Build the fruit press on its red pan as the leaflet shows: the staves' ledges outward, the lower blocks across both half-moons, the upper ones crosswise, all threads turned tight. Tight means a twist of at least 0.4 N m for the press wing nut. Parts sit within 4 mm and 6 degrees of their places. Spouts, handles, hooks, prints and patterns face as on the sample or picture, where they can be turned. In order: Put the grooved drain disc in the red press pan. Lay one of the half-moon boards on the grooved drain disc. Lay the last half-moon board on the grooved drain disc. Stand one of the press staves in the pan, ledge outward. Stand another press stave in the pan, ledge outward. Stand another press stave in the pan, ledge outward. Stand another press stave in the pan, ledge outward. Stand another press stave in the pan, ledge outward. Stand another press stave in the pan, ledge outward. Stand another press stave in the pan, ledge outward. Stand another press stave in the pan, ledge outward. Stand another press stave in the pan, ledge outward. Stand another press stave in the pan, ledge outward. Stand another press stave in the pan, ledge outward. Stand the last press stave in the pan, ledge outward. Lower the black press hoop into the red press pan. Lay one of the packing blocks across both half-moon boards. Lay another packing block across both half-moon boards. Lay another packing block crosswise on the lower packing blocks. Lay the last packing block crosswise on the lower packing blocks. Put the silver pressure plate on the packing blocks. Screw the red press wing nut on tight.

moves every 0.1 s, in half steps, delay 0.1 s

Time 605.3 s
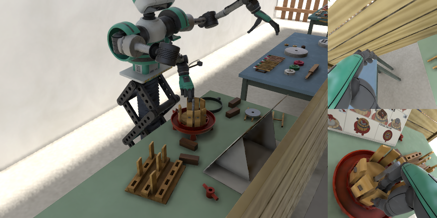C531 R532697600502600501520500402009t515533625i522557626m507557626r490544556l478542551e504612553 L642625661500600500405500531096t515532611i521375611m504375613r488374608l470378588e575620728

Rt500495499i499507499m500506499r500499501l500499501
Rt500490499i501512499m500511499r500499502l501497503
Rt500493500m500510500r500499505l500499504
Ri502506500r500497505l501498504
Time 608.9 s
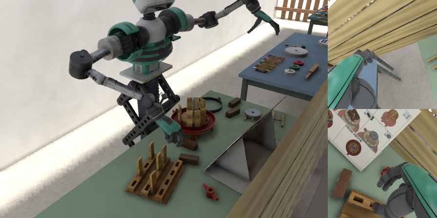C531 R505695499503600499587497451030t515524624i523570626m507569625r490540566l478539559e410615536 L642625661500600500405500531096t515532611i521375611m504375613r488374608l470378588e575620728

R426514468500484500500
R447510475500488500500
R464508484500492502500
R483502493
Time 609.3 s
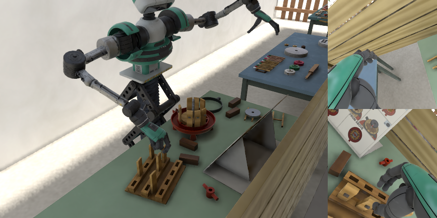C531 R490698493503600499592497460030t515524624i523570626m507569625r490540566l478539559e401617542 L642625661500600500405500531096t515532611i521375611m504375613r488374608l470378588e575620728

hold
hold
R500500500
R500502500
R500512500
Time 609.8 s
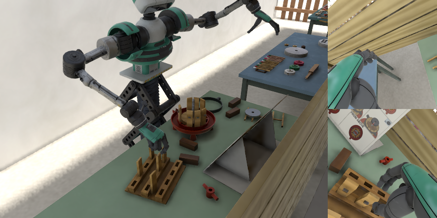C531 R489698493503600499592497461030t515524624i523570626m507569625r490540566l478539559e401617543 L642625661500600500405500531096t515532611i521375611m504375613r488374608l470378588e575620728

R502522500
R502530500
R502534502500500498500
R500534502
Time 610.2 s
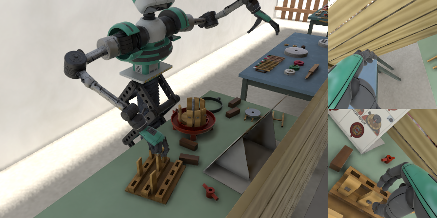C531 R490703493503600499592497461030t515524624i523570626m507569625r490540566l478539559e403616541 L642625661500600500405500531096t515532611i521375611m504375613r488374608l470378588e575620728

R500526500
R500514500
hold
hold
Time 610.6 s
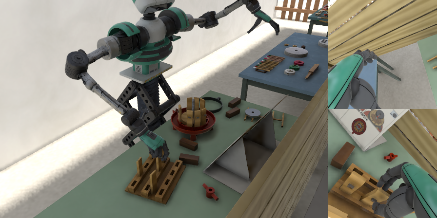C531 R490708493503600500592497461030t515524624i523569626m507569625r490540566l478539559e405617540 L642625661500600500405500531096t515532611i521375611m504375613r488374608l470378588e575620728

Rt500503500i500497500m500497500
Rt500505500i500495500m500495500
Rt500505500i500495500
Rt500505500i500494500m500495500
Rt500505500i500494500m500495500
R500500500t500504500i500494500m500495500
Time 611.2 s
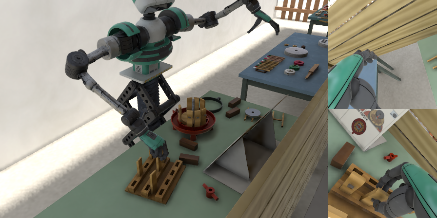C531 R490708493503600500592497461019t515529624i523564626m507564625r490540566l478539559e405617540 L642625661500600500405500531096t515532611i521375611m504375613r488374608l470378588e575620728

Rt500505500i500494500m500495500
Rt500505500i500494500m500495500
Rt500505500i500494500m500495500
Rt501505499i500497499m499498499
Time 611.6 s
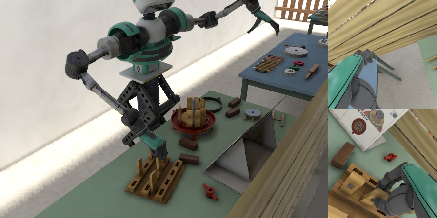C531 R490708493503600499592497461008t515534625i524557626m507558626r490540566l478539559e405617540 L642625661500600500405500531096t515532611i521375611m504375613r488374608l470378588e575620728

Rt502515495i499493497m499494497r500500498l501501498
Rt503524490i497489495m499491495r500500497
R500498500t503526489i497487494m499489494l501500497
R500484500t503526489i497485494m499487494r500500497l500500498
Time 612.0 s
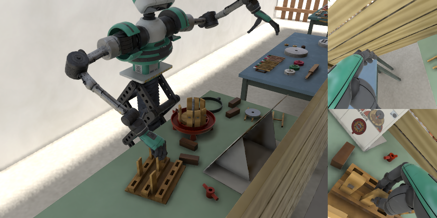C531 R490708493503600500592497461006t515536625i524556626m506557625r490540564l479540558e405617540 L642625661500600500405500531096t515532611i521375611m504375613r488374608l470378588e575620728

R500468500m499487494r500500497l500500498
R500452500r500500497l500500498
R500440502r500500497l501501498
R500432502
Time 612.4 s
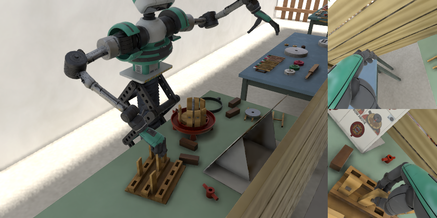C531 R490702493503600499592497461005t515536624i525555626m506557625r490540561l479540555e402616541 L642625661500600500405500531096t515532611i521375611m504375613r488374608l470378588e575620728

R501426504500498500500r500501497l500501498
R505418509500496500500
R507410517502492500500
R516414539502482500500r500501498l500501498
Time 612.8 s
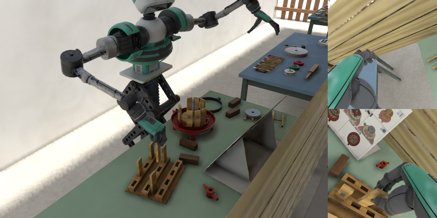C531 R491684494504600499593496462005t515536624i525555626m506557625r490541558l479541553e397616546 L642625661500600500405500531096t515532611i521375611m504375613r488374608l470378588e575620728

R524428563502472498500
R533456582502460498500
R539484594504452499500r499502499
R542510600506450499500e516502486
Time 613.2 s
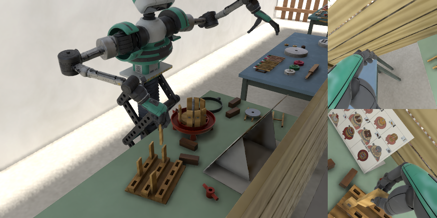C531 R496672508504600501599496484005t515536624i525555626m506557625r490542556l478542551e396616547 L642625661500600500405500531096t515532611i521375611m504375613r488374608l470378588e575620728

R542524600506452499500e521504481
R541532598504454499500
R541534598504454499500
R541534598504456499500
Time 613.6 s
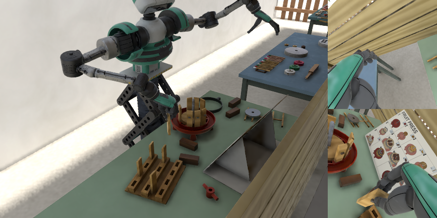C531 R504676526504600505599496514005t515536624i525555626m507557625r490543556l478542551e400616543 L642625661500600500405500531096t515532611i521375611m504375613r488374608l470378588e575620728

R541534598504456499500
R539534598506458499500
R539532598506458501500
R535530587504462501500
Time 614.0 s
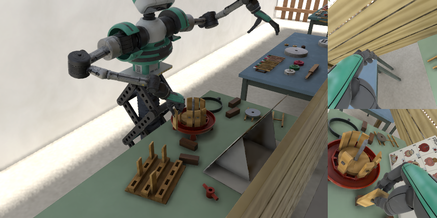C531 R513684549501599510588494547005t515536624i525555626m506557625r490543556l478542551e414614534 L642625661500600500405500531096t515532611i521375611m504375613r488374608l470378588e575620728

R531524574502468500500e568492470
R522518554502476500500
R514510537502484498500
R507506517
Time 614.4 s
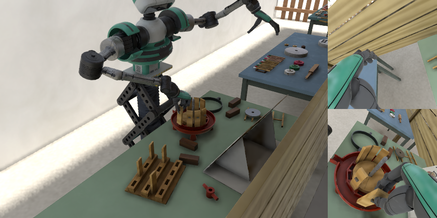C531 R518689563498599511576494565005t515536624i525555626m506557625r490543556l478542551e426613529 L643625661500600500405500531096t515532611i521375611m504375613r488374608l470378588e575620728

hold
R500498500500500500500
hold
R500500502
R504502503502502498500
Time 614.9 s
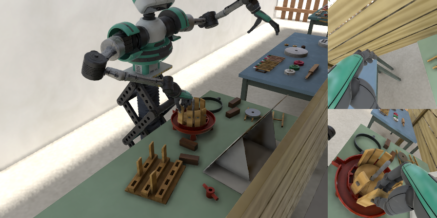C531 R519689565499599512574493566005t515536624i525555626m506557625r490543556l478542551e426614529 L642625661500600500405500531096t515532611i521375611m504375613r488374608l470378588e575620728

R505506505504504499500
R509508508505506497500
R509510510505508497500t504526489i496485494
R509508510505508497500
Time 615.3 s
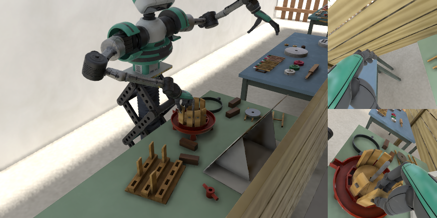C531 R520690566500599514576491564005t515536624i525555626m506557625r490543556l478542551e427614529 L642625661500600500405500531096t515532611i521375611m504375613r488374608l470378588e575620728

R507508507505506497500
R503510505
R502510500
R502506498
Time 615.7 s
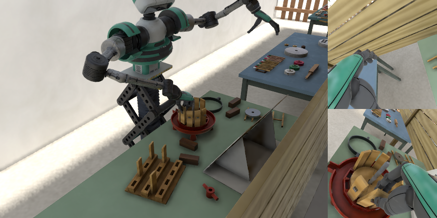C531 R522693567503599517578487561005t515535625i525555626m506556625r490543556l478542551e428615529 L642625661500600500405500531096t515532611i521375611m504375613r488374608l470378588e575620728

R503502496
R503500494
R505500497
R504504501498500502500
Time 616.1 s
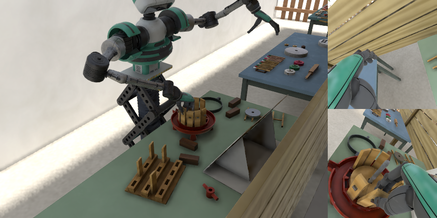C531 R522693567503599517578487561005t515535625i525555626m506556625r490543556l478542551e428615529 L642625661500600500405500531096t515532611i521375611m504375613r488374608l470378588e575620728

R501506504495500503500
R499506508491500505500
R498504510487500504500
R496502512486500502500
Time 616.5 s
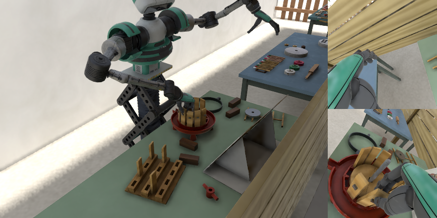C531 R522694567500599513579492561005t515535625i525555626m506556625r490543556l478542551e431615528 L642625661500600500405500531096t515532611i521375611m504375613r488374608l470378588e575620728

R494504511488500500500
R495506507492500499500t505527489i496484493
R497510506494500497500
R499510506494500497500
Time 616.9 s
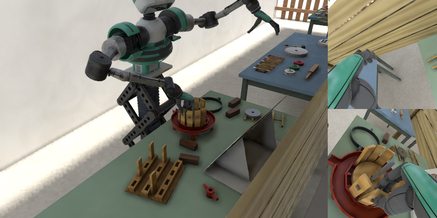C531 R522695569500600506579496562005t515535625i525555626m506556625r490543556l478542551e431614528 L642625661500600500405500531096t515532611i521375611m504375613r488374608l470378588e575620728

R501508508496500497500
R501504506
Re506494499
R500502500i493484493m499488494
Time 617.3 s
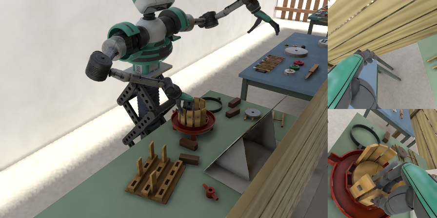C531 R522697570502600503579496562005t516535625i527554626m507556625r490543556l478542551e432614528 L642625661500600500405500531096t515532611i521375611m504375613r488374608l470378588e575620728

R500502500
hold
Ri499485493m499489494
Rt504521492i500489495m499492496
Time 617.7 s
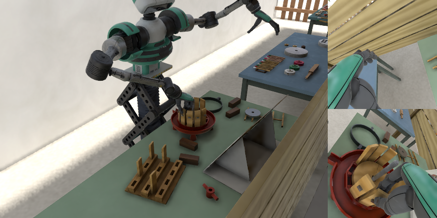C531 R522697570502600503579496562005t515535625i520555626m507556625r490543556l478542551e432613528 L642625661500600500405500531096t515532611i521375611m504375613r488374608l470378588e575620728

Rt501507498i500496499m499497499
Rt499500500i499500500m499500500
Rt500499500i499501500m500501500
Rt500498500i499502500m500502500
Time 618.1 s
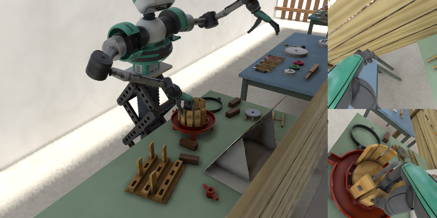C531 R522697570502600503579496562008t515533625i522556626m506557626r490543556l478542551e432613528 L642625661500600500405500531096t515532611i521375611m504375613r488374608l470378588e575620728

Rt500498500i499502500m500502500
Rt500495500i499507500m500505500r500499501l500499501
Rt500491499i500511499m500510499r500499502
Ri502510500m500510500r500498506l501498505
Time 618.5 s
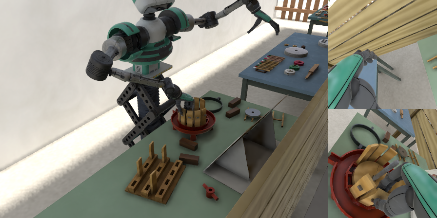C531 R522697570502600503579496562016t515530625i521561626m507561626r490543556l478541551e432613528 L642625661500600500405500531096t515532611i521375611m504375613r488374608l470378588e575620728

Rt500496500i502506500r500499504l501499504
Rt500499500i502502500r500499507
Rr500499505l500499504
R500496500
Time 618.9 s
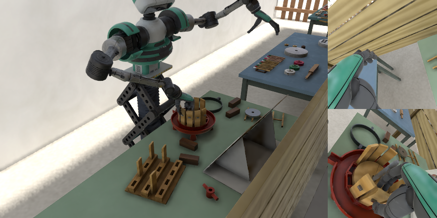C531 R522697570502600503579496562030t515524624i523569626m507569626r490541562l478540555e432613528 L642625661500600500405500531096t515532611i521375611m504375613r488374608l470378588e575620728

R500484500r500500502
R500468500r500500501l501500502
R498452500l501500501
R497442495498502500500
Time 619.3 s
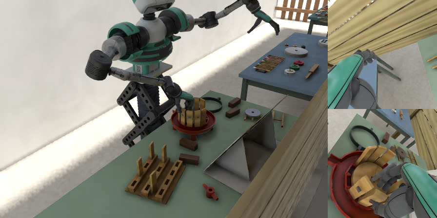C531 R522693570502600503579496562030t515524624i523569626m507570626r490540566l479539559e429612528 L642625661500600500405500531096t515532611i521375611m504375613r488374608l470378588e575620728

R488454472498512500500
R481474444500524500500
R471492418502532500500
R465502401500534500500
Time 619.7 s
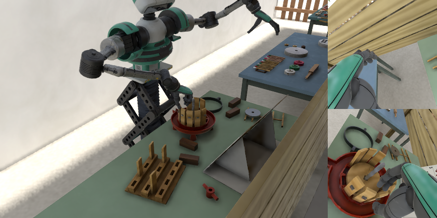C531 R519685563503600502585496552030t515524624i523569626m507570626r490540566l479539560e418613532 L642625661500600500405500532096t515532611i521375611m504375613r488374608l470378588e575620728

R462510395500536500500
R462514395500536500500
R462514395500536500500
R462514395500534502500
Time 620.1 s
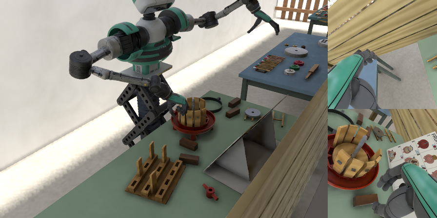C531 R513687544504600502595496532030t515524624i523569626m507570626r490540566l479539560e409615537 L642625661500600500405500531096t515532611i521375611m504375613r488374608l470378588e575620728

R462514395498534502500
R464516397498534500500
R462516397500536500500
R462514395500536500500
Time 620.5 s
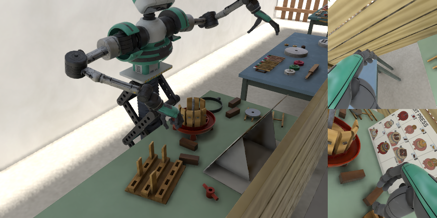C531 R504691519504600501600496505030t515524624i523569626m507570626r490540566l479539560e403616541 L642625661500600500405500531096t515532611i521375611m504375613r488374608l470378588e575620728

R462514395498534502500
R464514395498534500500
R464514397498534500500
R462516397500536500500
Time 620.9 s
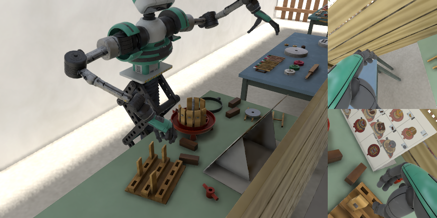C531 R496694497504600500598496479030t515524624i523569626m507570626r490540566l479539560e404616540 L642625661500600500405500531096t515532611i521375611m504375613r488374608l470378588e575620728

R462514397500536502500
R464514399500534500500
R468512408498530500500
R472512421498526500500
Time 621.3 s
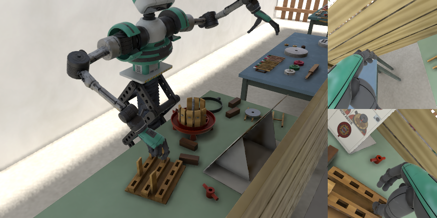C531 R489696479503600500591497459030t515524624i523569626m507570626r490540566l479539560e408616538 L642625661500600500405500531096t515532611i521375611m504375613r488374608l470378588e575620728

R479508442498520502500
R486504461498514502500
R495502483
hold
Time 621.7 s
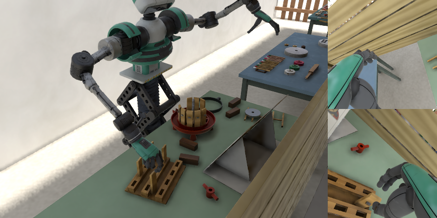C531 R484698465503600498583497445030t515524624i523569626m507570626r490540566l479539560e412616535 L642625661500600500405500531096t515532611i521375611m504375613r488374608l470378588e575620728

R500500500500500500500
hold
hold
R500512500
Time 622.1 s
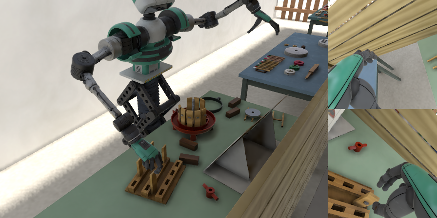C531 R484698465503600498583497445030t515524624i523569626m507570626r490540566l479539560e412616535 L642625661500600500405500531096t515532611i521375611m504375613r488374608l470378588e575620728

R500522502
R500532502
R502534500
R502532500
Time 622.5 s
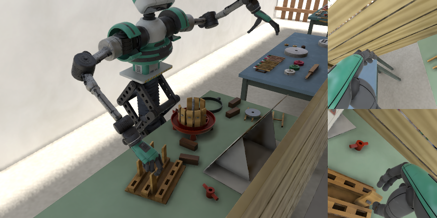C531 R484703465502600499583497445030t515524624i523569626m507570626r490540566l479539560e415617534 L642625661500600500405500531096t515532611i521375611m504375613r488374608l470378588e575620728

R500526500
R500514500
hold
hold
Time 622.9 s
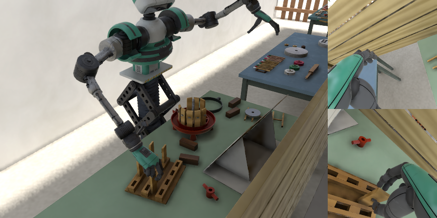C531 R484708465502600499583497445030t515524624i523569626m507570626r490540566l479539560e416618533 L642625661500600500405500531096t515532611i521375611m504375613r488374608l470378588e575620728

Rt500502500i500497500m500497500
Rt500505500i500495500m500494500
Ri500495500
Rt500504500i500494500m500494500
Rt500504500i500494500m500494500
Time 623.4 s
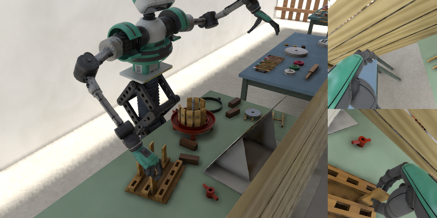C531 R485708465502600498583497445021t515528624i523565626m507565626r490540566l479539560e416618533 L642625661500600500405500531096t515532611i521375611m504375613r488374608l470378588e575620728

Rt500504500i500494500m500494500
Rt500504500i500494500m500494500
Rt500504500i500494500m500494500
Rt500504500i500494499m500494499
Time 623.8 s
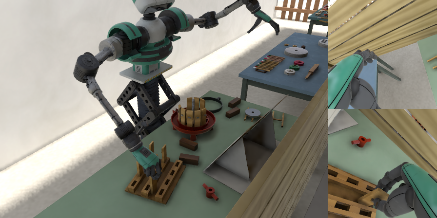C531 R484708465503600498583497445009t515533624i523557626m507557626r490540566l479539560e416618533 L642625661500600500405500531096t515532611i521375611m504375613r488374608l470378588e575620728

Rt500505499i500497499m500497499
R498500500502500500500t502515495i499494497m499494496r500500498l500501498
Rt503525490i498490495m499490494r500500497l501500497
R500498500t503526489i497488495m499489493l501500497
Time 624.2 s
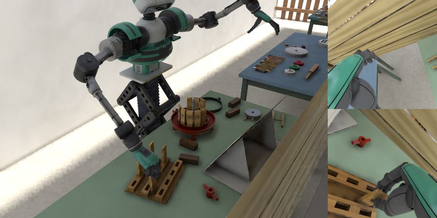C531 R484708465502600499583498445006t515534624i524555625m507555626r490540565l479539558e416618533 L642625661500600500405500531096t515532611i521375611m504375613r488374608l470378588e575620728

R502484500i497487495m499487494r500500497l501500497
R500466500r500500497
R500448500l500500498
R500438502500498500500m497487493r500500497l500500498
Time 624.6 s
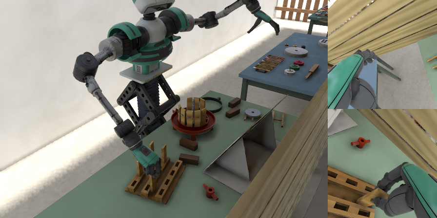C531 R484704465502600499583498445005t515535624i524555625m508555626r490540561l479539555e414617534 L642625661500600500405500531096t515532611i521375611m504375613r488374608l470378588e575620728

R505430507500494498500
R511432518500486498500r500501497l500501498
R528448541501470496500
R541466559501454494500
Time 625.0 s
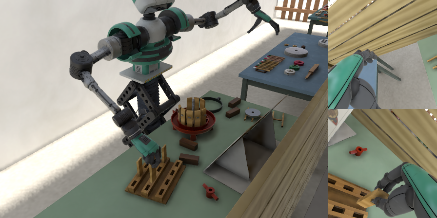C531 R486691466503600499586497449005t515535624i524555626m505555626r490540559l479540553e410615536 L642625661500600500405500531096t515532611i521375611m504375613r488374608l470378588e575620728

R549480571501444492500r500501498l500501499
R553486573503442492500
R553490575503442494500
R553490573503442494500r499501499l500501499
